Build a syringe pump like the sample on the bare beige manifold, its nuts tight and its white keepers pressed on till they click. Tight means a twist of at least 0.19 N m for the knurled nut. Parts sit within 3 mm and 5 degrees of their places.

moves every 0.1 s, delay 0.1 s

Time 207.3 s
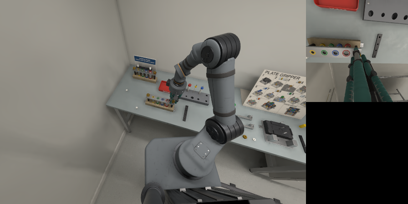C558 R539677364499600500582501557028e553555332

R500500500501446500500
R500500500500446499500
R500500500500446499500e500503499
R499501500500446500500
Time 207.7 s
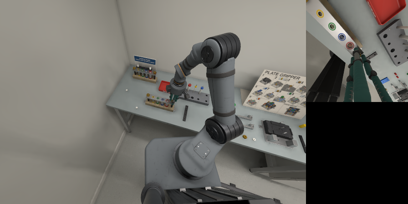C558 R539677364500600500504500600028e553555332

R500500499500445500500
R500500501501445500500
R500500501501446500500
R500500500500447500500
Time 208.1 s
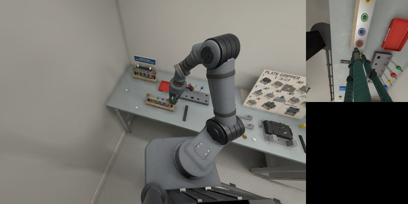C558 R539677364500600500428500570028e553555332

R500500499500446500500
R500500500500449500484
R500500500500468500500
R500500500500491500500
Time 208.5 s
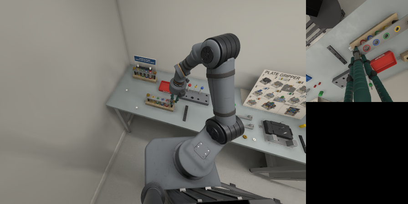C558 R539677364499600500400499502027e553555332

R500500500500520500500
R499500500500544500500
R499500500500554500500e501503498
R499500500500555500500
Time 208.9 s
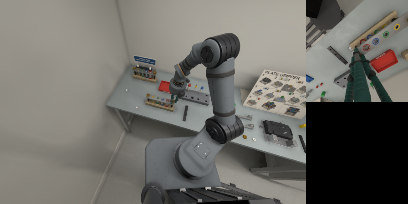C558 R539677364500600500405500530022e553555332

R500500500500555500500
R500500500499555500500
R500500500499554500500
R500500500500554501500
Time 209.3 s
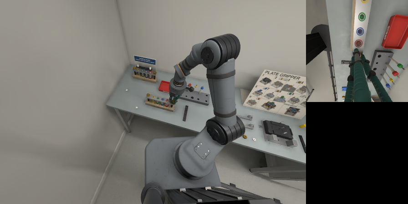C558 R539677364500600500458500591022e553556332

R500500500500554501500
R500500500499555501500
R500500500499555501500
R500500500500555500500e501502498
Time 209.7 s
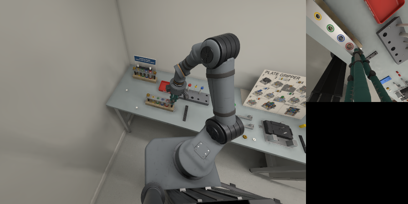C558 R539677364500600500548500588022e553555332

R500500500500554500500
R500500499500554501500
R500500500500554501500
R500500499500555501500
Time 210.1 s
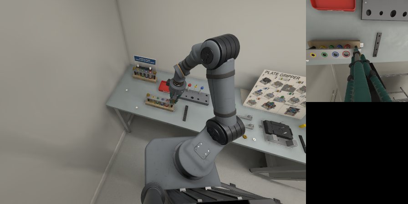C558 R539677364500600500594500534022e553556332

R500500499499555501500
R500500499499554501500
R500500499499554500500
R500499499499555500500
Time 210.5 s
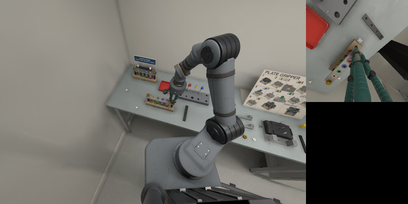C558 R539677364500600500588501453022e553555332

R500499499499555500500e501501499
R500499499499554500500
R500499499500554500500
R500499499500555500500
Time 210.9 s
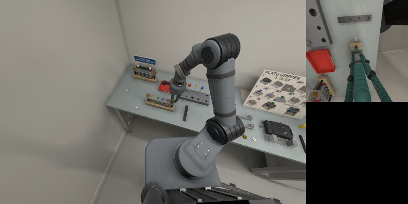C558 R539677364500600500524500403022e553555332

R500499499499555500500
R500499499499554501500
R499499499499554501500e502502499
R499499499499551500500
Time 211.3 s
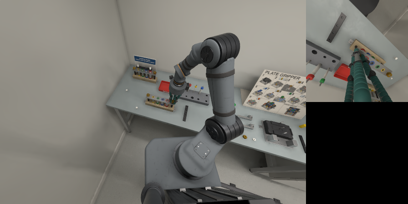C558 R539677364500600500436500423022e553555331

R499499499500532500500
hold
hold
hold
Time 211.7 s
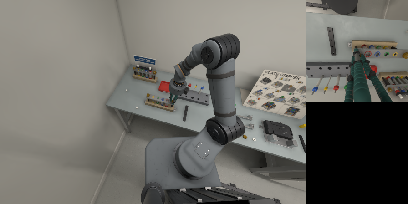C558 R539677364500600500412500453022e553555331

R499499499499499500514
R499499499500494500506
R500499499500475500500
R501500500500455500500
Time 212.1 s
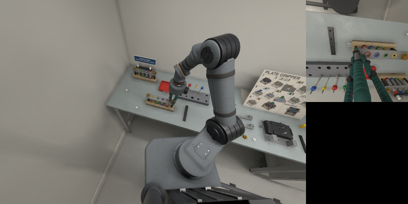C558 R539677364500600500421500439028e553555332

R500501501500447500500
R500501501500446500500
R500500500500446500500
R500500499500446500500
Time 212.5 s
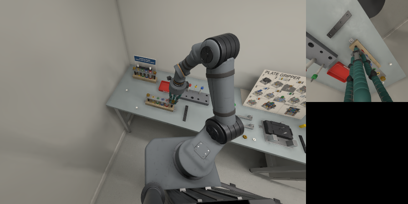C558 R539677364500600500491500400028e553555332

R500500500501446500500
R500500500501446500500
R500500500500446500500e502502498
R500500501500446500500
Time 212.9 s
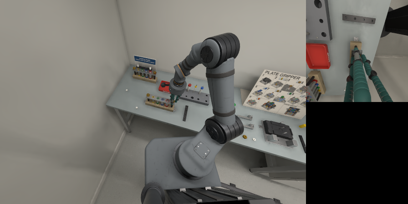C558 R539677364500600500567500426028e553555332

R500500500500446500500
R500500500500446500500
R500500500500446500500
R500500500500446500500
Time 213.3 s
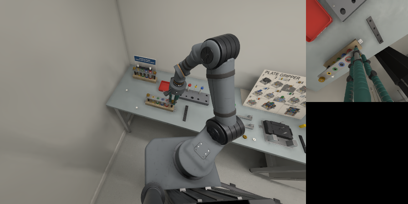C558 R539677364500600500600500499028e553555332

R500500500500446500500
R500500500500447500500
R500500500500446500500
R500500500500446500500
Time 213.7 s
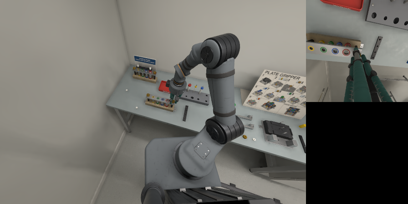C558 R539677364500600500569500573028e553555332

R500500500501446500500
R500500500501446500500
R500500500500446500500
R500500500500446499500e501502497
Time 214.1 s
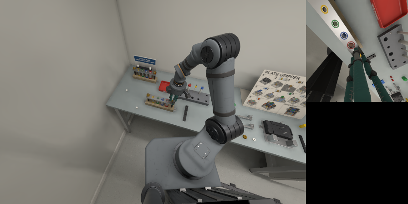C558 R539677364499600500504500600028e553555332

R500500500501446499500
R500500499500445500500
R500500501500446500500
R500501501500446500500
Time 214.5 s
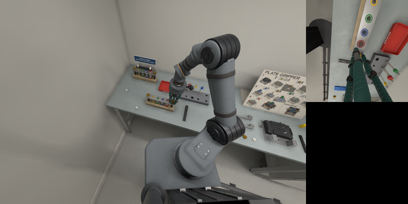C558 R539677364500600500429500570028e553556332

R500500500500446500500
R500500500501450500484
R500500500501468500500
R500500499500491500500
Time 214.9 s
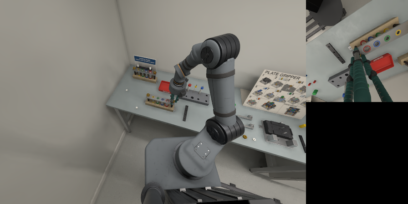C558 R539677364499600500400499502027e553555332

R500500500500520500500
R500500500499544500500
R500500500499553500500
R500500500500555500500
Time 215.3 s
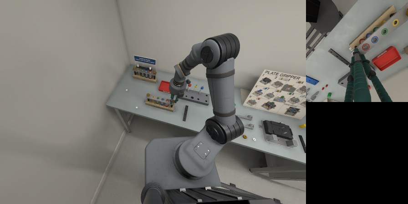C558 R539677364500600500408500540022e553555332

R500500500500555500500e501501498
R500500500499554500500
R500500499499554500500
R500499499499555501500
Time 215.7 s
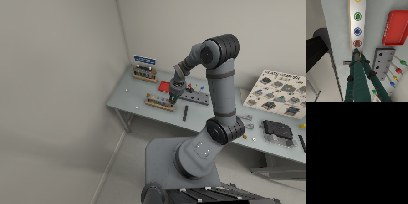C558 R539677364500600500477500597022e552556332

R500499499499555501500
R500499499499554500500
R500499499499554500500e501500499
R500499499500555501500
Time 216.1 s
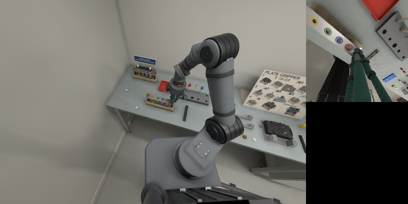C558 R539677364500600500557500582022e553556332

R500499499500554501500
R500499499499554501500
R499499499499555501500
R499499499499555500500e501501498
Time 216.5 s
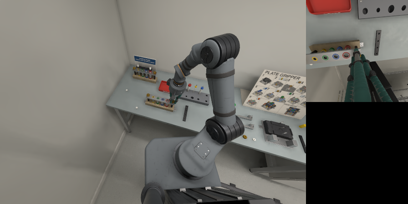C558 R539678364500600500597500524022e553555332

R499499499499555500500
R499499499500554501500
R499499499500554501500
R499499499500554500500
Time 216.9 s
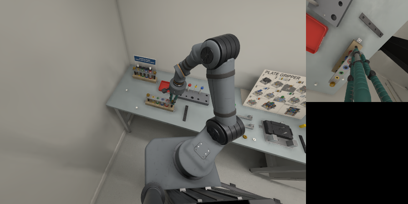C558 R539677364500600500583500444022e553556332

R499499499500555500500
R499499499499555501500
R499499500499555501500
R499499500500556500500
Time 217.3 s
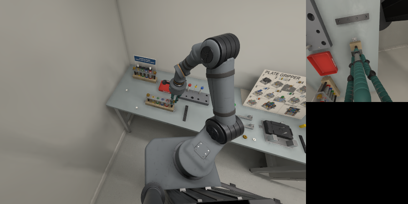C558 R539677364500600500516500401022e553555332

R499499499500557500500e501500497
R500499499500558500500
R500499500500556501500
R499500500499552500500
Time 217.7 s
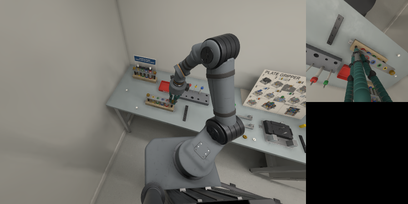C558 R539677364500600500430500428023e553555332

R499500499499534500500
hold
R500500499500503501500
hold
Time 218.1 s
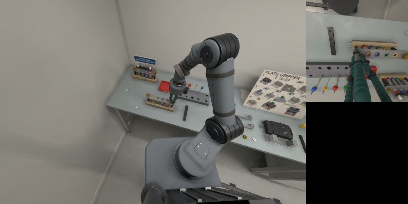C558 R539677364500600500412500452022e552555332

hold
R500500499500502500500
R500500499500503500500
R500500499500503500500
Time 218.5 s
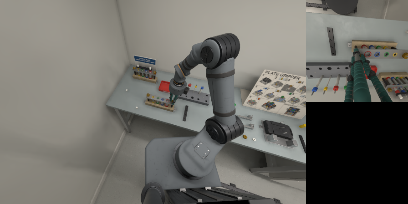C558 R539677364500600500412500453022e553555332

hold
hold
R500500500500503500500
R500500500500504500500
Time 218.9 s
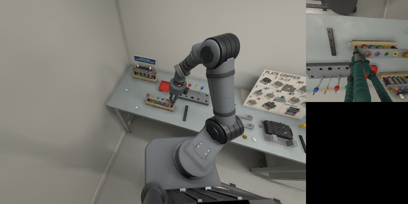C558 R539677364500600500411500455022e553555332

hold
R500500500500502500500
hold
hold
R500500500500501500514
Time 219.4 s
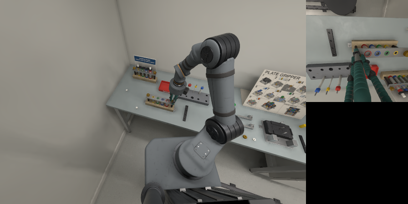C558 R539677364500600500410500457022e553555332

R500500500500501500509
hold
hold
hold
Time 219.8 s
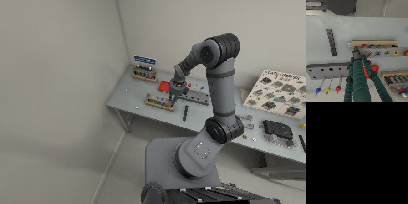C558 R539677364500600500409500458031e553555332

hold
R500493500500499500500
R501487501500495500503
R504486506500483500500
R507488512500471500500
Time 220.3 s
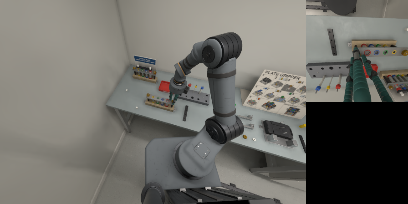C558 R540674365500600500412500452032e554553330

R510492517500465500500
R511495520500463500500
R511496521500463500500
R512497521500463500500
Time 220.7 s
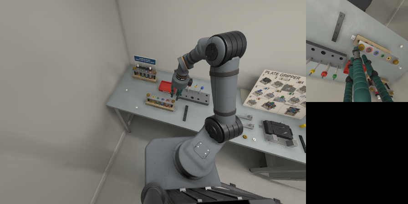C558 R544670372499600500449499414034e557554333

R512498520501463499500
R512498520501462499500
R512497520501462500500
R512497520500463500500
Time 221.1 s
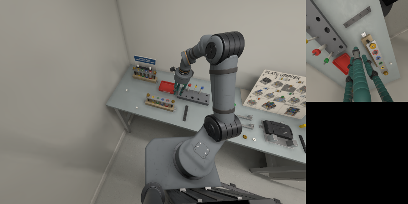C558 R550669381500600500503500400034e559557338

R512498520500463500500e508510508
R511498520501463500500
R512497520501462500500
R512497520501462500500
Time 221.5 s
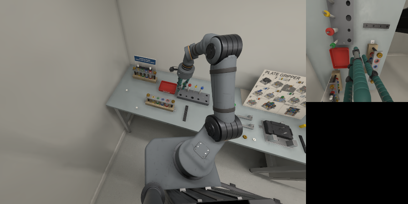C558 R554668389500600500551500414034e562560341

R511498520501463500500
R511498520500463500500
R512498521500463499500
R512498521501463499500
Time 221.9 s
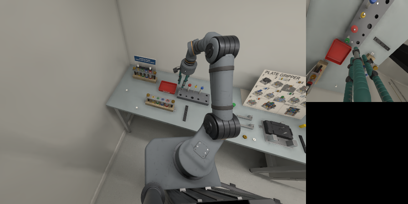C558 R560667399500600499592500462034e564565348

R512498520501463500500
R511499518500465500500
R508503513500475500500
R504505507501486500500
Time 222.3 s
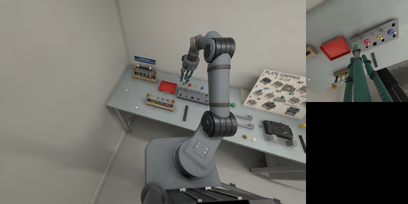C558 R565666407500600499599500514034e565570354

R502504503
hold
R500501500500500500500
hold
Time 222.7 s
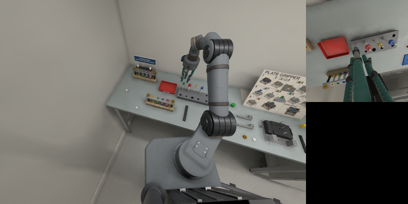C558 R566668408500600500598500521034e566570354

hold
hold
hold
R500506499
R501513499
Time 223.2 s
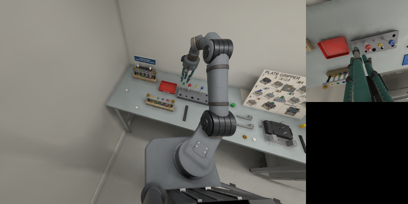C558 R566668408500600500598500522034e566570354

R501518500
R500519500
R499518500501500499500
R500514500
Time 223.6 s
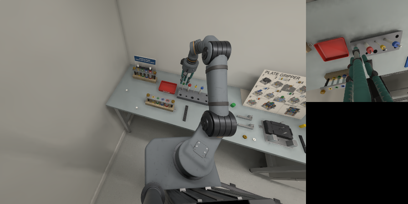C558 R566676408500600500598500522034e566574356

R500509500500500500500
hold
hold
hold
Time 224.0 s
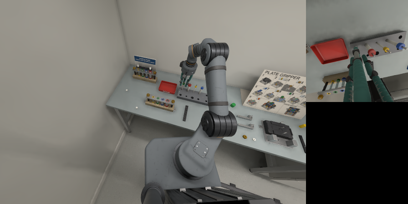C558 R566679408500600500598500522034e566576357

R500500500500500500475
hold
hold
hold
